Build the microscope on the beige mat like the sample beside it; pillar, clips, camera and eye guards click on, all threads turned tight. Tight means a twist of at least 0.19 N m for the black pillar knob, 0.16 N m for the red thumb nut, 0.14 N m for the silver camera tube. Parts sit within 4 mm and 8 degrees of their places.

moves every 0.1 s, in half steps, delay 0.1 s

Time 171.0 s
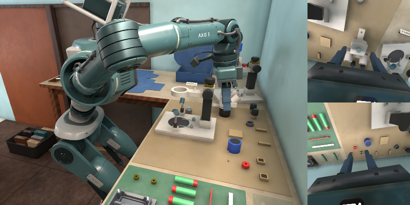C524 R555571393518598499511499599036e483521351 L578586473500600500524500597071e529526529

R501508474500476497500
R502504486499486499500
R501502490499492499500
R501502493500496500500
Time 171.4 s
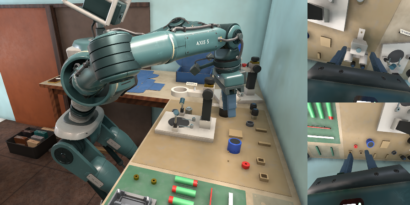C524 R555572389519598501498500600036e481523348 L578586473500600500524500597071e529526529

R500502497500498500500
hold
hold
hold
L500516500
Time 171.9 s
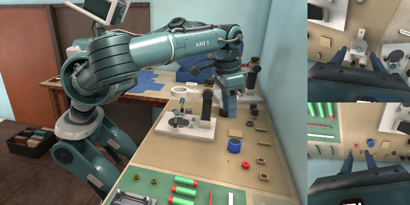C524 R555573389519598501497500600036e481524348 L578586473500600500524500597071e529526529

L501534501
L500542503
L499538501
L500530500
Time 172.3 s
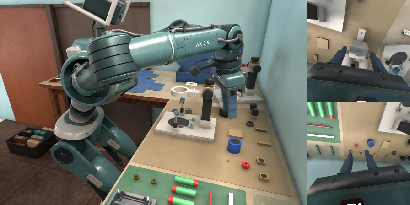C524 R555573389519598501497500600036e481524348 L578593473500600500524500597071e530529529

L500526500
L500524500e501502496
L500522500e501502496
L500512500501502499500e501504499
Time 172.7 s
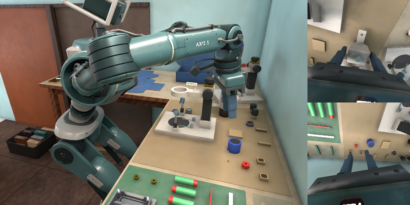C524 R555573389519598501497500600036e481524348 L579598473500600500524500597071e531531529

hold
L500500500500500500500
L500498500500500500460
L500500500500500500460
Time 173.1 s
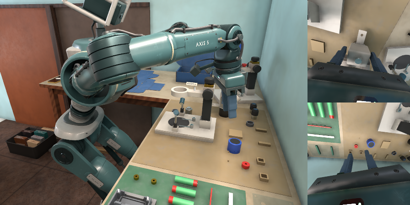C524 R555573389519598501497500600036e481524348 L578600473500600501525499597070e531532529

L500500500500500500460
L500500500500500500460
L500500500500500500490
L500500500500500500490
L500500500500500500490
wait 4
L500476500500506500500
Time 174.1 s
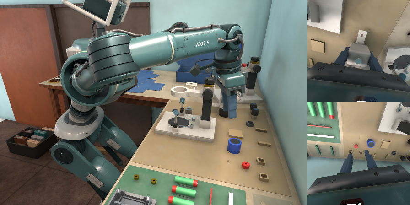C524 R555573389519598501497500600036e481524348 L578599473500600501525499597056e531532529

L497448497500518500500
L491416492499544499500
L480400490499566499500e486458501
L477402487499578499500e484460499
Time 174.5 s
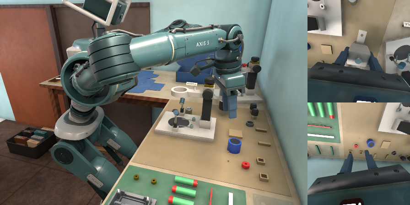C524 R555573389519598501497500600036e481524348 L576585472499600500553500585056e529526530

L475412486500584500500e487468496
L474422487500584500500e490476496
L477424487499582499500e488476495
L477428487499582499500e490478494
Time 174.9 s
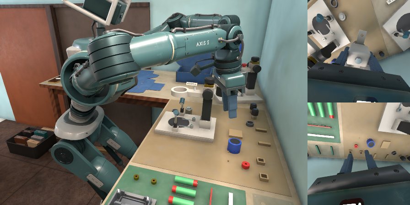C524 R555573389519598501497500600036e481524348 L571568469499600500593500538056e526520529

L475430486500584500500e490480491
L469436483500584500500e488480489
L463442481500584500500e488484492
L458448478500584500500e490484494
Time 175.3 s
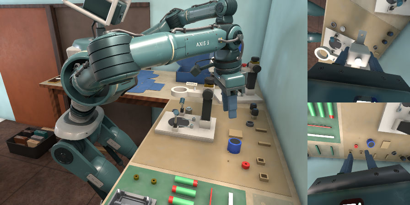C524 R555573389519598501497500600036e481524348 L565556466499600501599501483056e525517527

L452454476499584499500e491484495
L445464472500582500500e493488493
L440472471500582500500e494492492
L436482467499584501500e497496492
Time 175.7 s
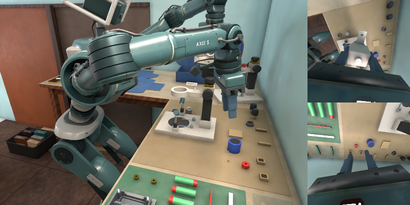C524 R555573389519598501497500600036e481524348 L553547460501600501564500423056e523514525

L433490467499584501500e498498490
L428494463500582500500e499500486
L424498462500582500500e500502482
L426508463500576500500e505508480
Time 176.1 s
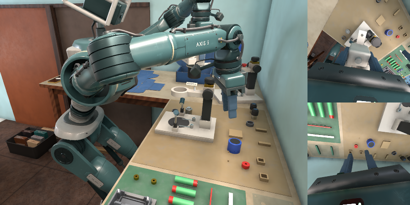C524 R555573389519598501497500600036e481524348 L540546453502600500514500401056e523514523

L434518468499564501500e506512481
L458526478500544503500e506514487
L480526490500524503500e507512495
L494518497
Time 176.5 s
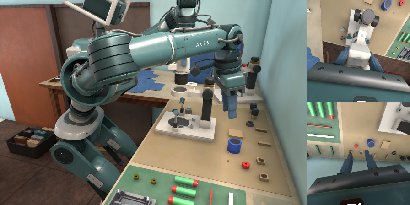C524 R555573389519598501497500600036e481524348 L528551447501600500472500404056e524516519

L499510499500502500500
L500506500
L500502500
hold
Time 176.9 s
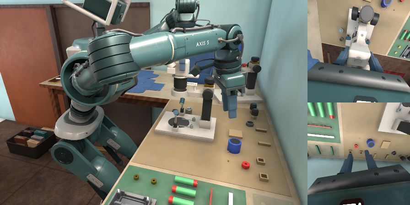C524 R555573389519598501497500600036e481524348 L528555446501600500470500405056e525518519

L499498501
hold
L500496500
L500494500
hold
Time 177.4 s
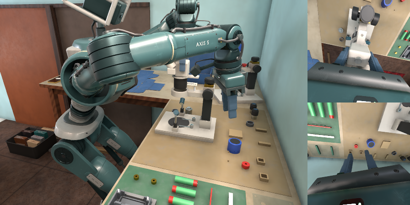C524 R555573389519598501497500600036e481524348 L528555446501600500470500405056e525518519

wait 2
L500502500
L500510500500500503500
L500512500
L500510500
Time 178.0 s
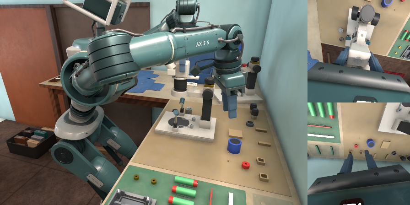C524 R555573389519598501497500600036e481524348 L528557446500600500470500405056e526519519

hold
hold
hold
L499510501
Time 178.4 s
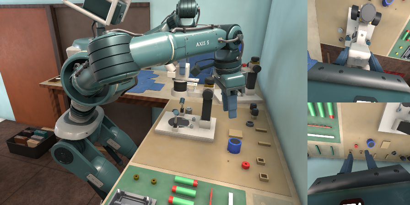C524 R555573389519598501497500600036e481524348 L528558446501600500470500405056e526520519

L499526501
L500528500
L499518499
L497512500
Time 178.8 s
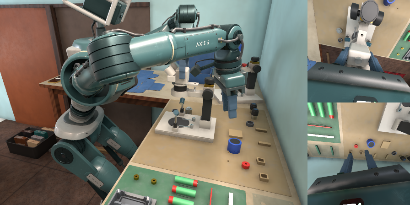C524 R555573389519598501497500600036e481524348 L528563446501600500470500404056e527522520

L499508501e500500503
L500504500e497496503
hold
hold
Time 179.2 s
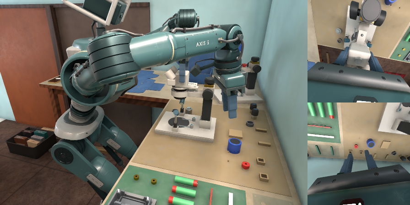C524 R555573389519598501497500600036e481524348 L528566446501600500470500404056e527523520

hold
L500500500
L500506500
L500510500
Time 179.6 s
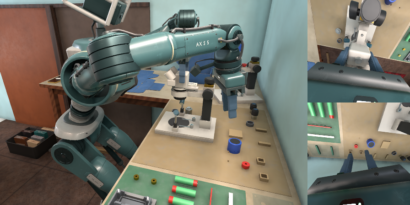C524 R555573389519598501497500600036e481524348 L528566446501600500470500405056e527523520

L500508500
L500504500
hold
hold
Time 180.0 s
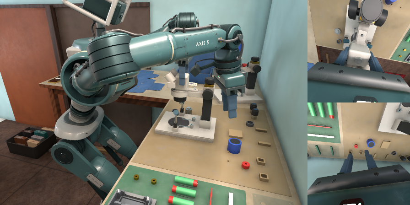C524 R555573389519598501497500600036e481524348 L528568446501600499470500404056e528524520

L500502500500500500513
hold
hold
hold
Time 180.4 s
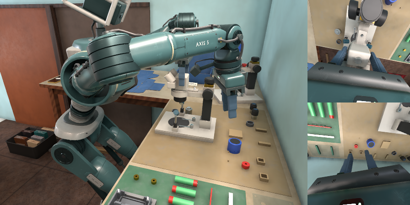C524 R555573389519598501497500600036e481524348 L528568446501600499470500404069e528524521

R501502499500496500500 L499496501
R514520496500480503500 L500474500
R526538491500462506500 L501450501500500500477
R533550490498444509500e533518511 L502436504500496500500
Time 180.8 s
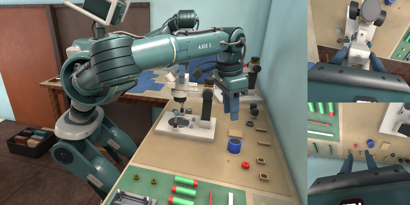C524 R558577388517599503482500598036e484526348 L528563446501600499470500404065e527522520

R535552488495432509500e539518516 L505438515500490500500
R535552488495428509500e542522519 L517462544500474500500
R535552488495428509500e542524522 L528496576501454501500
R535552488493426507500e542524525 L535520593501440501500
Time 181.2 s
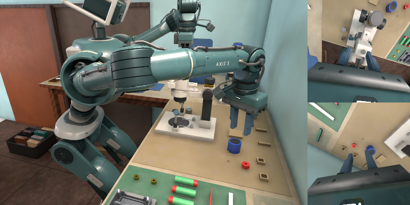C524 R566588385507600505436500576036e493530353 L532555456501600500490500401046e525518528

R532554488492426506500 L535530596500432500500
R526554489492436503500 L534534594500428500500e487512593
R518552492493450502500 L534536594500426503500e481512587
R510542495494466500500 L534538594501426501500e478516582
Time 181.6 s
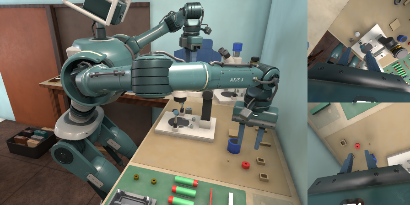C524 R571599383502600502409501542036e499535357 L538561474501600500536500407046e524521544

R505530497497484500500 L532540590501430501500e477520576
R503518500500494500500 L530538583500440500500e477522568
R500512500 L527532569500452500500e479520554
R500508500 L520524550500468500500
